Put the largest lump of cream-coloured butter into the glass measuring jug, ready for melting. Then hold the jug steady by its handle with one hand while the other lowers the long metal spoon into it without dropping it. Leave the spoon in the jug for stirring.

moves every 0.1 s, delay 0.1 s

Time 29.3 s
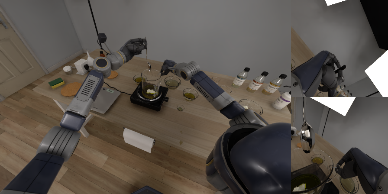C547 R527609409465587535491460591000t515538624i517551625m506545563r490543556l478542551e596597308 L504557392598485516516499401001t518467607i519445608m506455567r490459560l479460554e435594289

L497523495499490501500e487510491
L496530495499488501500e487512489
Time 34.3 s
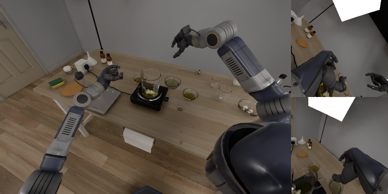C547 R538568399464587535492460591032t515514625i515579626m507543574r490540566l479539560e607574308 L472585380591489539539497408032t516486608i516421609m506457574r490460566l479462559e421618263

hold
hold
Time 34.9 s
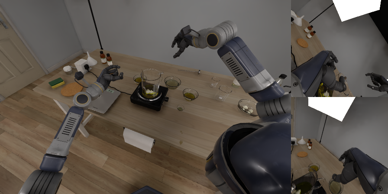C547 R538568399464587535492460591032t515514625i515579626m507543574r490540566l479539560e607574308 L472585380591489539539497408032t516486608i516421609m506457574r490460566l479462559e421618263

hold
hold
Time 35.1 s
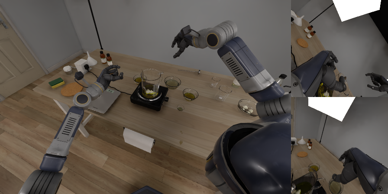C547 R538568399464587535492460591032t515514625i515579626m507543574r490540566l479539560e607574308 L472585380591489539539497408032t516486608i516421609m506457574r490460566l479462559e421618263

hold
hold
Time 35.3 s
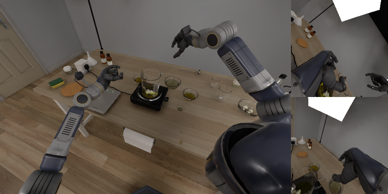C547 R538568399464587535492460591032t515514625i515579626m507543574r490540566l479539560e607574308 L472585380591489539539497408032t516486608i516421609m506457574r490460566l479462559e421618263

hold
hold
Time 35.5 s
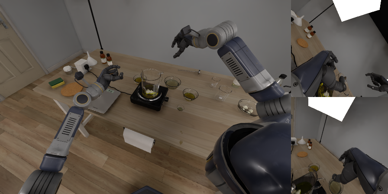C547 R538568399464587535492460591032t515514625i515579626m507543574r490540566l479539560e607574308 L472585380591489539539497408032t516486608i516421609m506457574r490460566l479462559e421618263

done
